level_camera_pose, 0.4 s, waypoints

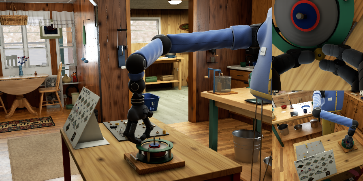R 6 464 1343, 3 100 3, -75 4 -66, 9, tips 0 -16 157, 15 17 161, -15 13 158. Base. Camera 1396, 0 17 99, 100 3 0
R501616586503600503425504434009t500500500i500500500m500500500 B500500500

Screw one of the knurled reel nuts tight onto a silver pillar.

R502616585505600499400505504000t500503500i500496497m500499500
